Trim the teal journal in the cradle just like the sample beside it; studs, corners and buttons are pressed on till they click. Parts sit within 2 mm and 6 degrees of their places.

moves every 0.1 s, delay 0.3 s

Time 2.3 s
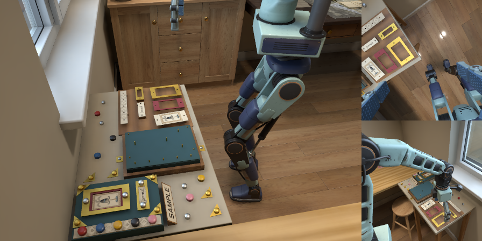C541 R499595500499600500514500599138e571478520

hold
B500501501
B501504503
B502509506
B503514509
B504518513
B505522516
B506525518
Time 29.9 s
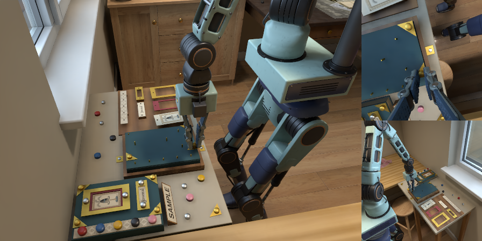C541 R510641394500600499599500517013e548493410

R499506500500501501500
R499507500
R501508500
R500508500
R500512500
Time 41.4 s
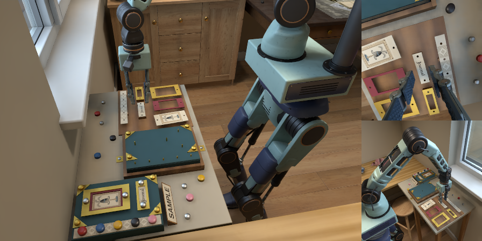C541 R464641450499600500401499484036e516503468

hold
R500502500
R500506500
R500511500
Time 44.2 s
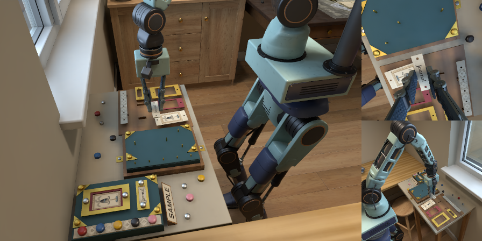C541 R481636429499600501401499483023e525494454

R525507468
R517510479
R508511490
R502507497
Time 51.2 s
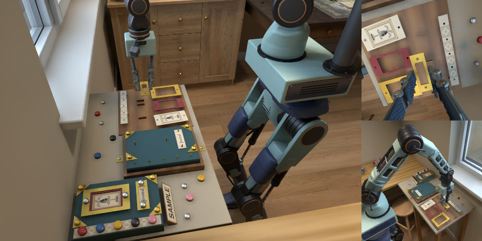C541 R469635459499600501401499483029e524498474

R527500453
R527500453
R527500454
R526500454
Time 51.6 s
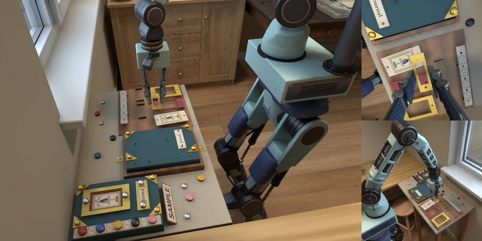C541 R481636439499600500401499483029e526494462

R526501455
R524503459
R521506464
R513509476
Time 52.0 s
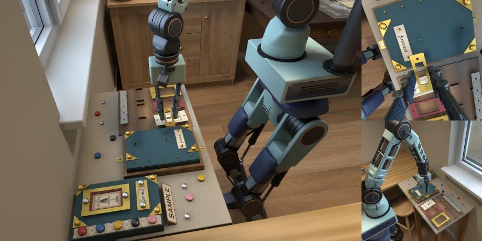C541 R491636421499600500401499483029e529491449

R506511488
R502508497
hold
hold
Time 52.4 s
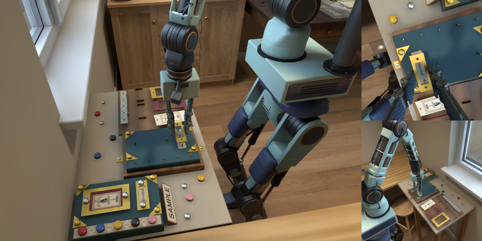C541 R499639405499600500402499483029e529492439

hold
R500501499
R500503499
R500506499
R500508500
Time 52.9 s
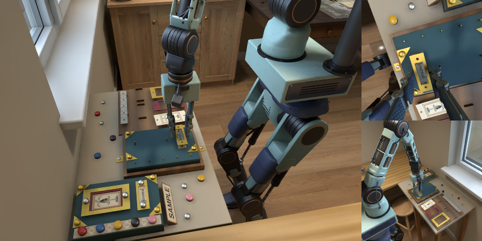C541 R500640405499600500401499483029e528493438

R500507500
R500505500
hold
hold
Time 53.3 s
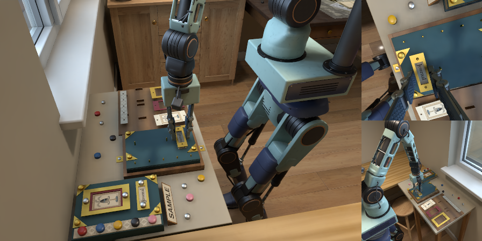C541 R500643405499600500402499483029e527495436

hold
R500500500500500500510
R500500500500500500508
hold
hold
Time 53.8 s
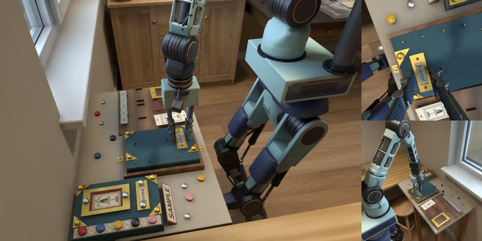C541 R500644405499600500401499483029e526496435

R500497500
R499491501
R493484506
R483480515
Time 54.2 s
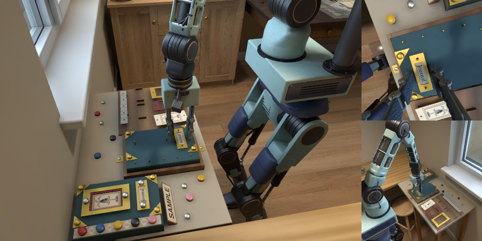C541 R500644405499600500401499483038e526496435

R474483525500500499497
R466492532
R462499536500501500500
R462501536
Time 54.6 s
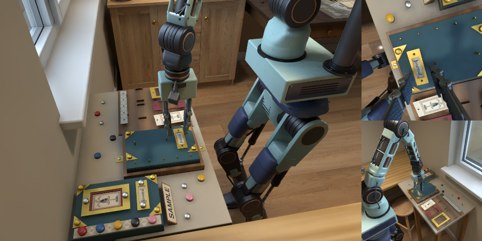C541 R496638407499600500401499483038e528493441

R461500537
R461500537
R461500536
R462500536
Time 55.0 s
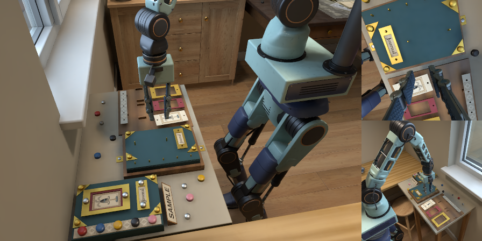C541 R481636423500600499401500484035e524495452

R462500536
R461501536
R465507533
R472518527
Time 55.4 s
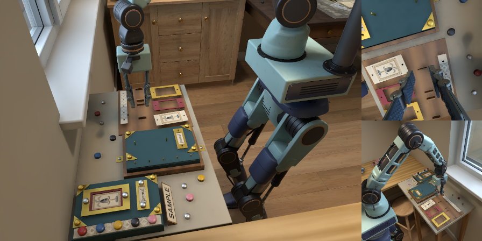C541 R464636439500600500401500484035e518500463

R482523517
R492520506
R498512501
R501505500
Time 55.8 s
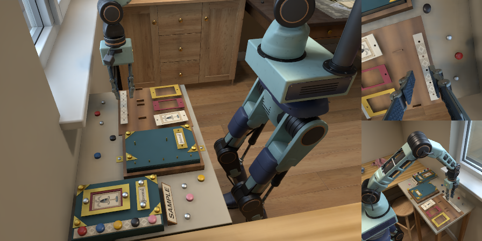C541 R450639454500600500401500484035e512509471

hold
hold
hold
R500502499
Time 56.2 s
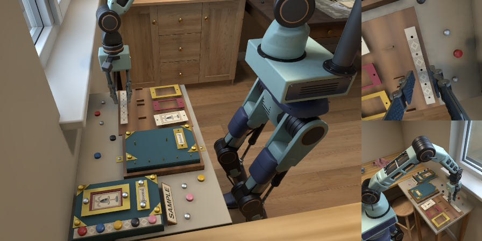C541 R448645455500600500401500484035e509514471

R500506499
R499510500
R499513501
R500511500
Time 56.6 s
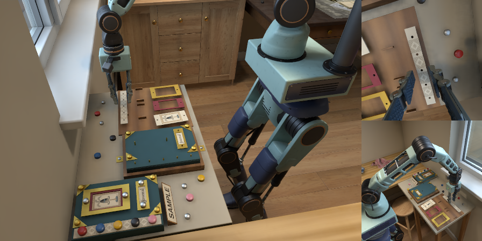C541 R448646455499600500401499484035e509514471

R501507500500500500486
R500504500
R500502500
hold
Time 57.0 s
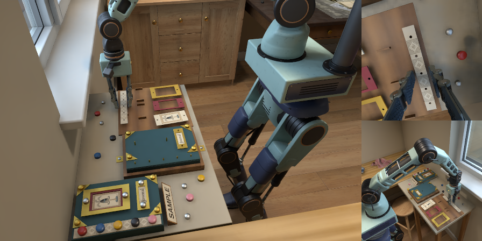C541 R448650455499600500401499484035e507517471

R500499500500500500495
R500493500
R501485499
R503472496
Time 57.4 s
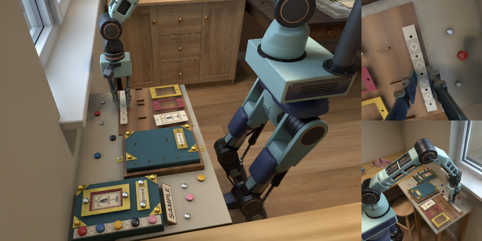C541 R448651455499600500401499484024e506517471

R505463491500503500500
R512470478500514500500
R520484465500525499500
R525495457500530499500
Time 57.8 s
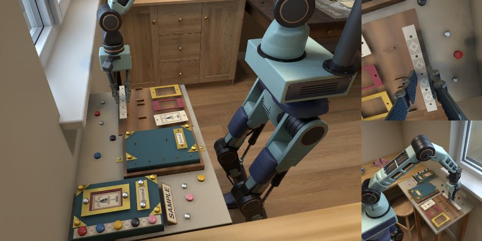C541 R448642454499600500401499484023e509513471

R527499452500530500500
R528500452500530500500
R528500452500530499500
R528500453500530499500
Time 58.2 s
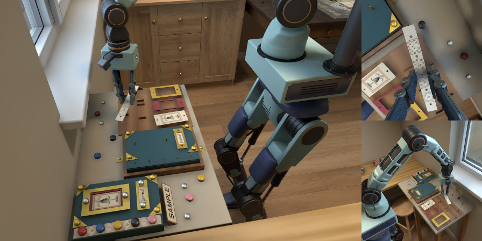C541 R457636438499600500402499521023e515503461

R528500452500531499500
R528500452500531500500
R527500453500530500500
R527500452499531500500
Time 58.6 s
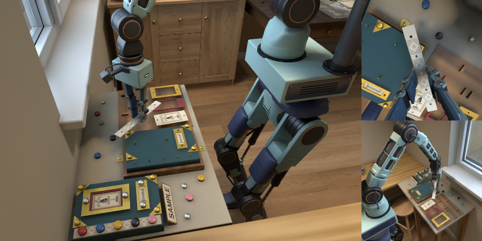C541 R469636417500600500421500561023e520499444

R527501453499530500500
R524504459500528500500
R519508466500524500500
R512512478499514500500
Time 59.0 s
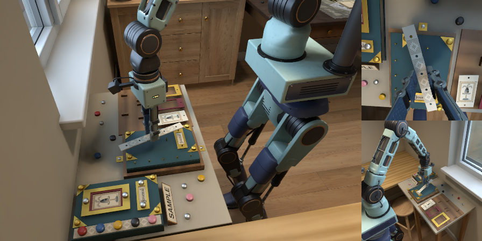C541 R481636396499600500456500590023e526498428

R506513490499505500500
R502508498
hold
hold
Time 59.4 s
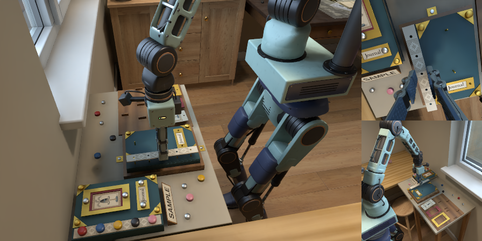C541 R488640384499600500483500598023e531500416

hold
hold
R499502500
R499504500
R500506500501500500500
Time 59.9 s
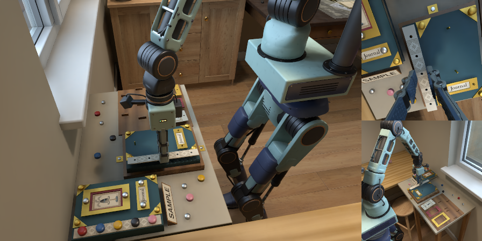C541 R488641383499600499483501599023e530501416

R500507500
R500507500
R500506500
hold
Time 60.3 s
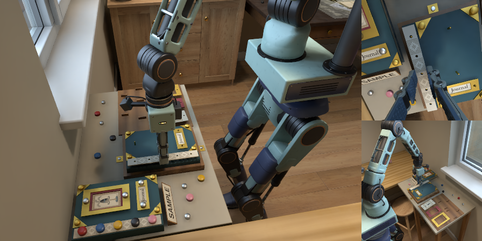C541 R488643383500600500483500599023e529502415

hold
R500502500500500500510
R500502500500500500508
hold
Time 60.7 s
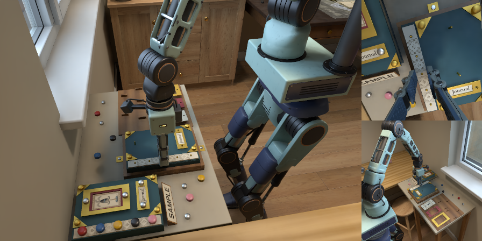C541 R488644383499600500483500599023e529503414

hold
R500499500
R500493501
R500485507
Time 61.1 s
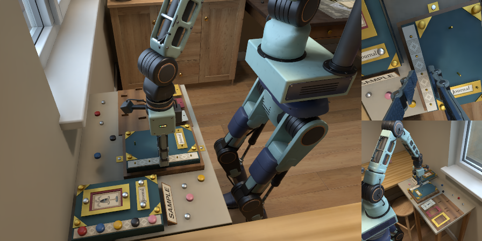C541 R488644383499600500483500599031e529503414

R501478517499499500500
R502480529500499500538
R503490541500498500500
R503497548
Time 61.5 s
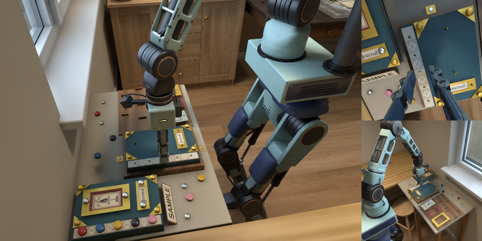C541 R488640385499600500483500599032e530501416

R503500551500498499500
R503500549
R503500549501498500500
R503500549501498500500
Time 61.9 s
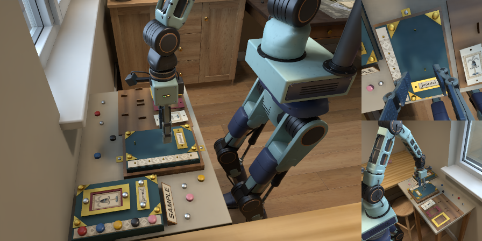C541 R489636404499600499481501598060e533494426

R503501550500498500500
R503508543500498500500
R502518532
R501523519
